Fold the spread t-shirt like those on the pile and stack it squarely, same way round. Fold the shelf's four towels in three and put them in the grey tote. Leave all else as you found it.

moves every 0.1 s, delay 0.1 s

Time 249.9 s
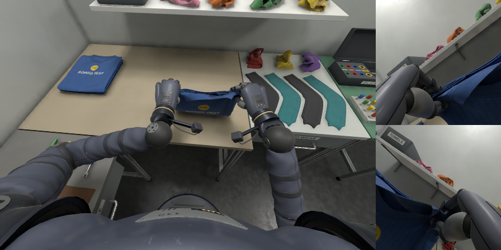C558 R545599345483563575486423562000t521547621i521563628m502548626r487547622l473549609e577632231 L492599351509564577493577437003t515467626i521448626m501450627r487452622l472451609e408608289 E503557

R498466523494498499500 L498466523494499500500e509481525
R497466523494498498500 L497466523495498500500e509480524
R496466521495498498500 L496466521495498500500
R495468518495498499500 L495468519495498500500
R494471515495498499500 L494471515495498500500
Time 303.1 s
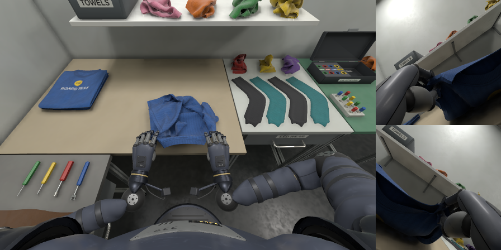C555 R523634322490546588495411546000t517565612i524574629m504568625r487572622l473574609e604603283 L468634323511547588494589454000t520435612i524418628m503425627r487428622l472426609e390615235 E500554

R500527479511500501500e493528467 L500527479512500498500
R500529483510500501500e491525469 L501528483510500498500
R500528487509500501500e489522473 L501528487509500499500
R500526490508500501500e488518477 L500526490508500500500
R500520493505500501500e490513484 L500520494505500500500
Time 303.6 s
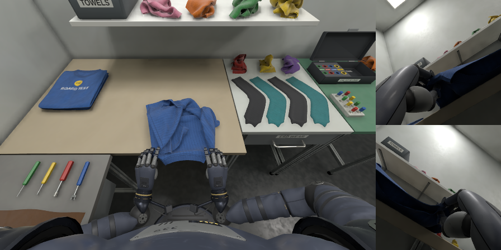C555 R523647313490530595497405530000t517565612i524574629m504568625r487572622l473574609e599618266 L468647314512530595496596471000t520435612i524418628m503425627r487428622l472426609e396620232 E500554

R500514496503500501500e493508489 L500514496503500499500
R500507499e496504494 L500508498
hold
hold
hold
hold
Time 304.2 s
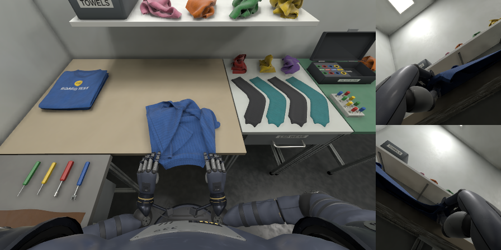C555 R523654311489524596498403524000t517564612i524574629m504568625r487572622l473574609e596622261 L468654312512524596497597476000t520435612i524418628m503423627r487428622l472426609e400623232 E500554

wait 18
R500498500t498459513i497495497r500496500l500496500 L500498500t495537511i497504496m501498497r500491500l500492500
R500495500t499441512i496500495m500509500r500505500l500505500 L500495500t495574509i496498496m501491497r500484500l500487500
R500494500t501428507i496513495m500517500r500512500l500514500 L499494500t497574507i496496495m501489497
R500495500t500464501i499516499r500515500 L500494500t499541500i499493499m500492500r500494500
R500497500t499494499i501511501 Lt500501500i501497501m500499501
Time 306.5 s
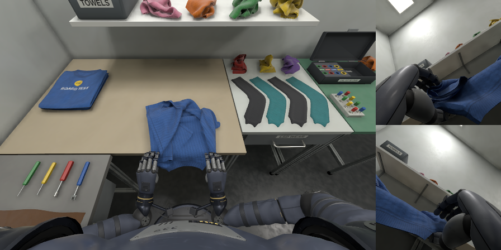C555 R523652311489524596498403524046t516513625i520573624m504575626r487575622l472578610e597621261 L468652312512524596497597476061t515493625i520418624m504417625r487415622l472415610e399622232 E500554

Rt499510500 Lt499487502r500502500
Rt499509501 Lt500488501
Rt500504500 Lt500493500
hold
Rt500501500 L500499500
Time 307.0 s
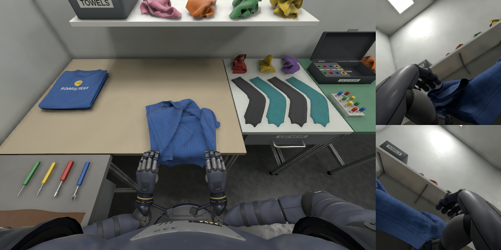C555 R523651311489524596498403524061t515509624i521584625m504584625r487585622l472587609e597621261 L468651312512524596497597476061t515492624i521415625m504416626r487415622l472413609e399622232 E500554

hold
hold
R501500493 L499500495
R502499485e504503488 L499500489
R504499475e507504479 L499500481
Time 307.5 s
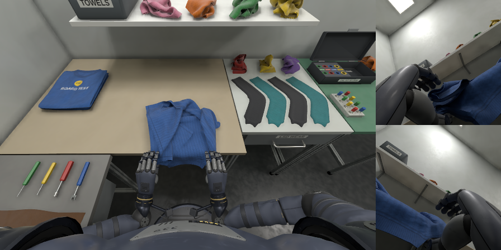C555 R523651309489524596498403524060t515509624i521584625m504585625r487585622l472587609e597621260 L468651310512524596497597476061t515491624i521415625m504416626r487415622l472413609e399621231 E500554

R504499470e506503478 L498499476
R504497474e506501480 L496498475
R503493483e507499482 L495498478
R501482495501499500500e511495492 L495496485500501500500
R499470504501498500500 L494493494500502500500
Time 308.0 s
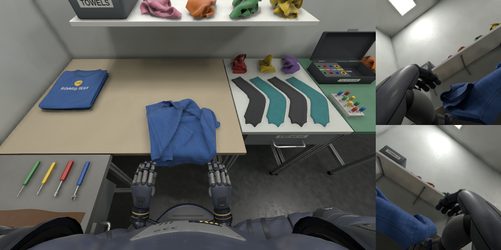C555 R525649298489524596498403524060t515509624i521584625m504585625r487585622l472587609e600622250 L467650300512524596497597476060t515491624i521415625m504416626r487415622l472413609e396619226 E500554

R499465511500498500500 L493486500500502500500
R499467514499497499500 L491479504500503500500
R497475517495496499500 L491474506500504500500
R495482521492496498500 L490472506500504500500
R493487527490495497500 L489474507500503500500
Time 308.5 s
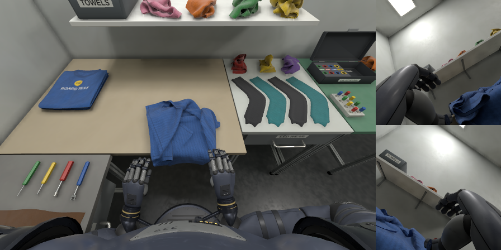C555 R524633303485527595495404527060t515509624i521584625m504585625r487585622l472587609e608616253 L463641299517524595496597476060t515491624i521415625m504416626r487415622l472413609e388612227 E500554

R490489531489495497500 L489479507498502501500
R488489535490495498500e502489522 L488482508496502501500
R486490536490495498500e500490525 L487483509495502501500
R484491537489495497500e497491525 L487484509495502502500
R483492536489495497500e495492525 L487484510495502502500
